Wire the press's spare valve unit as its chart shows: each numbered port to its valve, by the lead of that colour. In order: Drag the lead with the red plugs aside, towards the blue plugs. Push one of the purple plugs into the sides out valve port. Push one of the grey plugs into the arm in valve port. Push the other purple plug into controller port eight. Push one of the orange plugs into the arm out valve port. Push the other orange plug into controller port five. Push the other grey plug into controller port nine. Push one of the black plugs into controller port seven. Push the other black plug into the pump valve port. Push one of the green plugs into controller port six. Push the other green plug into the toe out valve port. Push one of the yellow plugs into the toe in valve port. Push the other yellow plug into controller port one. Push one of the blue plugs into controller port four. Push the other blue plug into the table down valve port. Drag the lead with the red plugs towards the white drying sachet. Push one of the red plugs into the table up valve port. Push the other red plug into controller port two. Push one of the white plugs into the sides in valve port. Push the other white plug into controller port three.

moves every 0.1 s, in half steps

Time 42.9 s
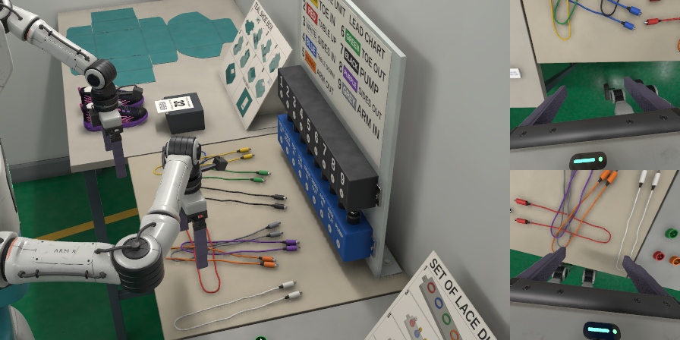C535 R457771549500600500538500408128e443714476 L398771636500600500538500408128e334672656

hold
B500500504
B500500514
B500500528
R500500503 L498500501 B500500541
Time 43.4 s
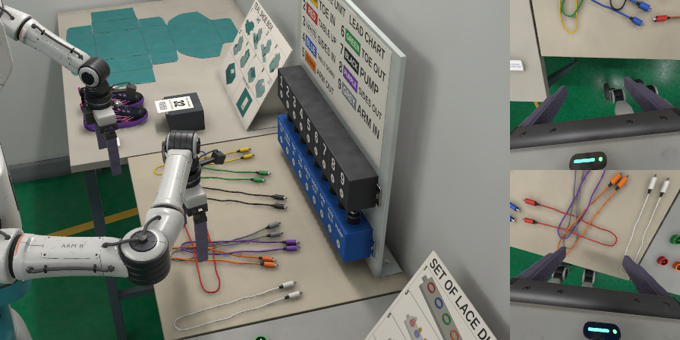C535 R456771557500600500544500410128e445714481 L392771639500600500544500410128e328672656

B500500552
R500500503 L498500501 B500500561
L498500501 B500500568
B500500571
B500500572
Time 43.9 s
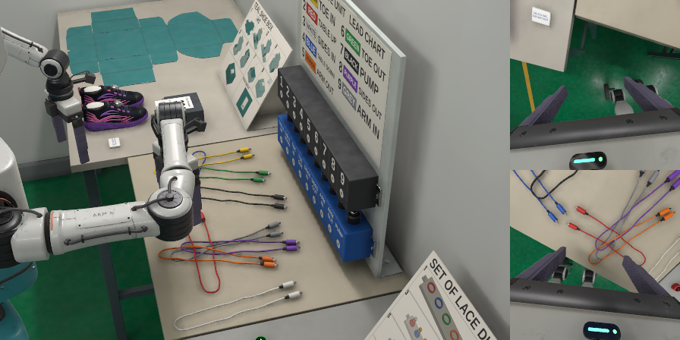C535 R446771588500600500565500424128e454714510 L363771651500600500565500424128e298672652

B500500570
B500500565
B500500557
B500500547
B500500535
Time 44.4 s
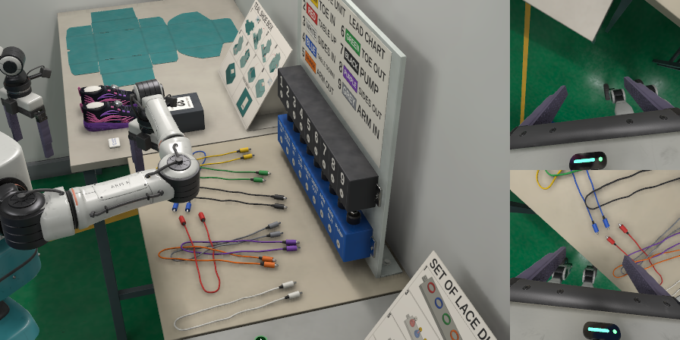C535 R430771612500600500580500440128e455714540 L336771655500600500580500440128e270672641

R500500497 B500500522
L502500499 B501500509
R503500498 L503500500 B507500501
B519500499
B532500500
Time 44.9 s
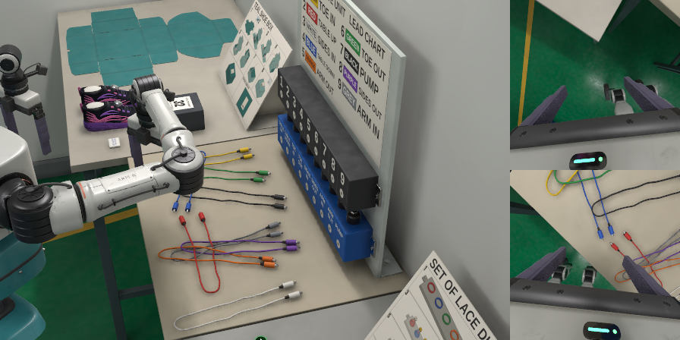C535 R431771618500600500582500442128e457714547 L336771660500600500582500442128e269672642

L502504503 B544500501
B553500501
B558500501
B560500500
B560500500
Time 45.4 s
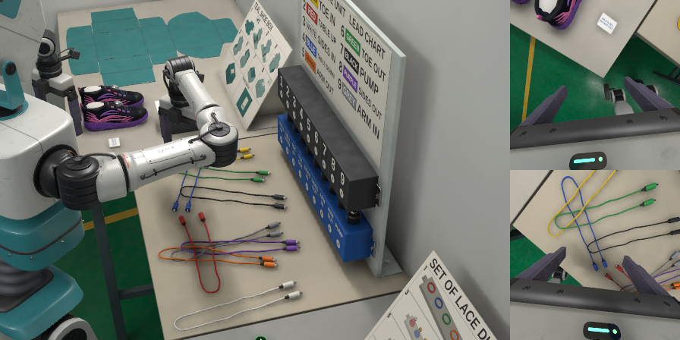C535 R449771643500600500582500442128e474714571 L353771685500600500582500442128e285672665

B556500500
B549500501
B539500501
B527500500
B514500500
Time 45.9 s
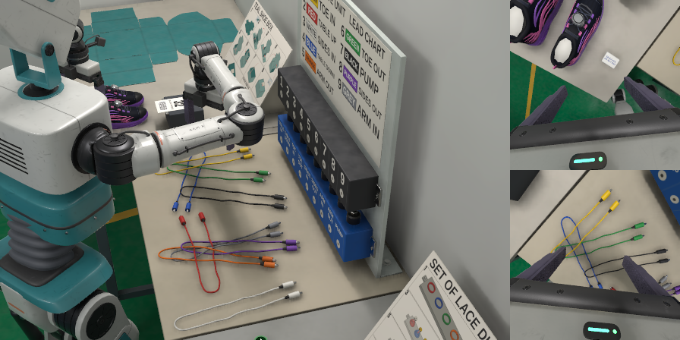C535 R462772662500600500582500442128e488714592 L366772704500600500582500442128e300672686

B504500497
B499500488
B499500476
L503500500 B500500464
B500500453
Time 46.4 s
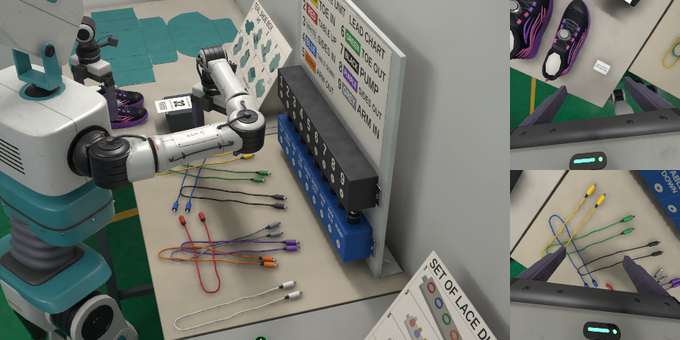C535 R469771653500600500576500436128e489714584 L377771703500600500576500436128e308672690

R502500499 B500500443
L502498499 B501500436
B501500431
B500500427
R499500498 B500500425
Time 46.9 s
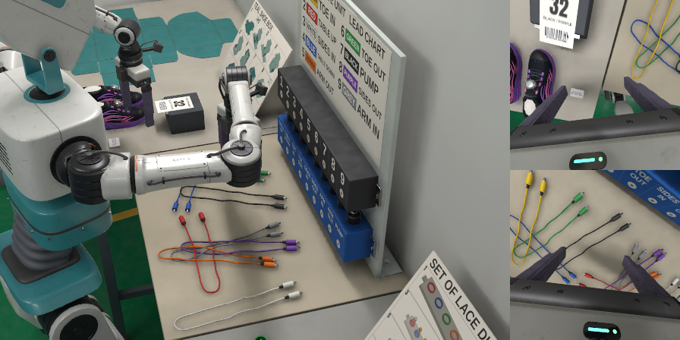C535 R483771627500600500560500420128e487714552 L406771697500600500560500420128e338671701

B500500427
B500500430
B500500435
B500500443
B500500452
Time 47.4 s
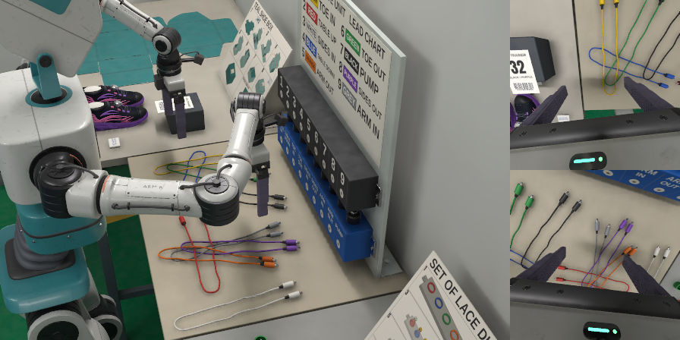C535 R492771592500600500535500406128e476714522 L436771681500600500535500406128e370671704

B500500462
B500500474
R501500502 L498500501 B500500486
R501500504 L497500502
hold
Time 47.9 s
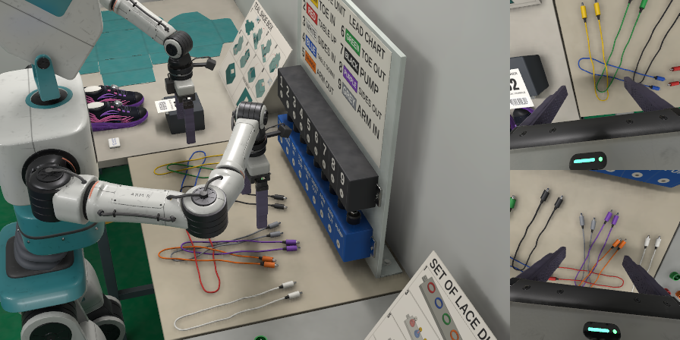C535 R492771584500600500529500404128e471714512 L443771676500600500528500404128e381671703

hold
hold
hold
hold
L500498507
L499494518503498498500
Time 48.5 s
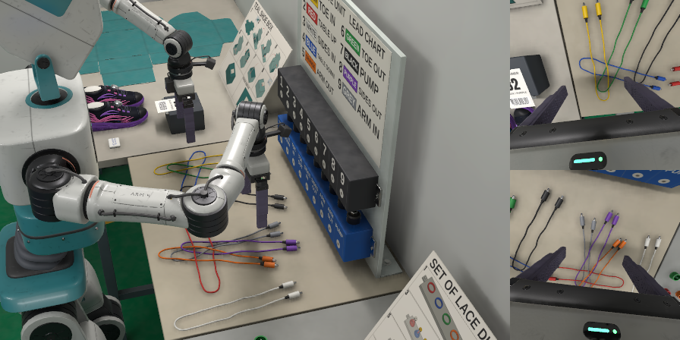C535 R493771584500600500529500404128e471714513 L443771677500600500529500404128e380672703

L495488529505496496500
L493484540506494495500
L492482549507492492500e460494507
L490478556508492491500e453496508
L486476561508490491500e447502510
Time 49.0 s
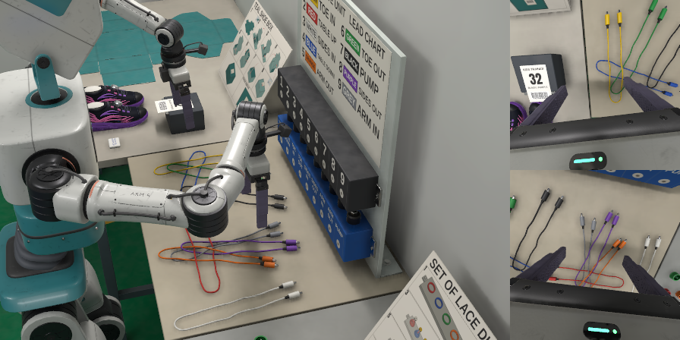C535 R493771584500600500529500404128e471714513 L441766688506600506534503406128e370671706

L481478565508490491500e443508511
L478478564507490490500e438514512
L477480563507490490500e438518512
L476486558507490490500e440526510
L476492551506490491500e441534512
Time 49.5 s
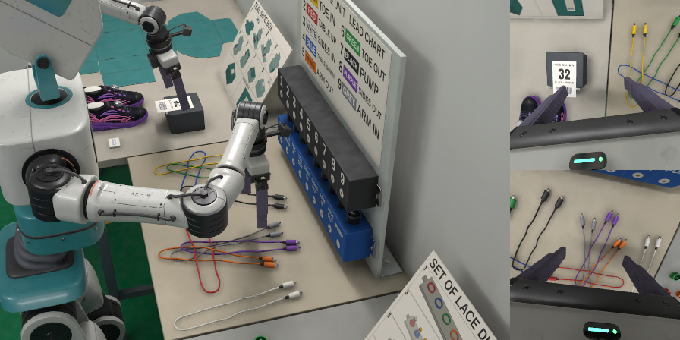C535 R492771584500600500529500404128e471714513 L434761707516598513545505411128e352676709

L477496543503492490500
L484500535502494489500
L491506524502496489500e460552510
L498508514502500489500e473558511
L506510505502502489500e478560511
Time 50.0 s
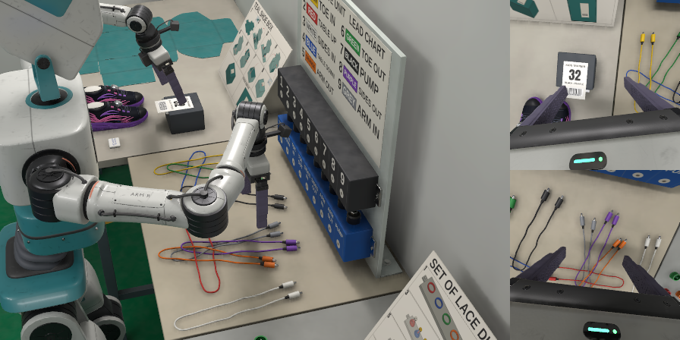C535 R492771584500600500529500404128e471714513 L431762714527595515548500412128e339691712

L515510496502504489500e491562512
L522510489500506490500e501564512
L528506481501508492500e511560512
L533502477503510490500e518552511
L536500475504512489500e522544506
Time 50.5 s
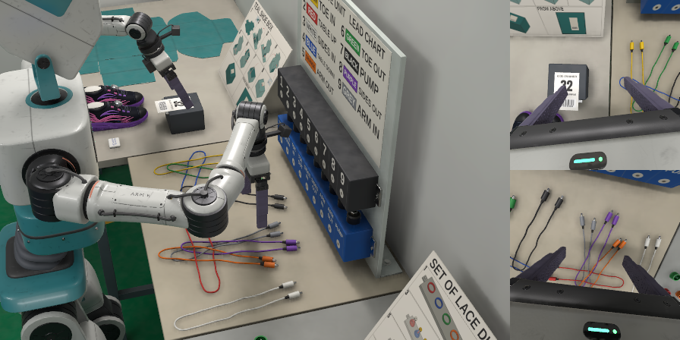C535 R493771584500600500529500404128e471714513 L438763710536592514542497409128e340707715

L539496473504512489500e523542507
L537494472504512492500
Re502500499 L535492473504512492500e526524505
L530492477504510492500e522508503
L527488479505508494500e521510504
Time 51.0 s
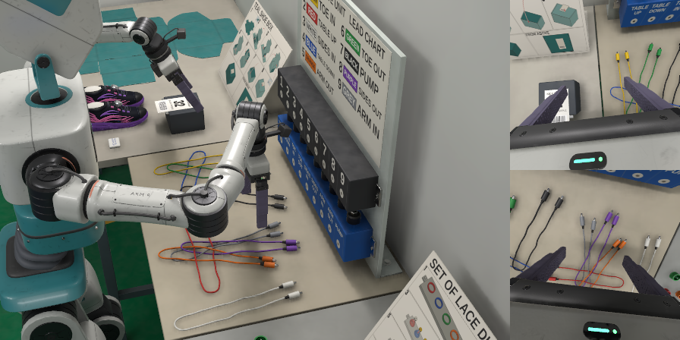C535 R492771584500600500529500404128e471714513 L448761702546588513531499405128e347716717

L521492481504508495500e518514501
L516492488502506496500e511504502
L510496493502504499500
hold
L502500499
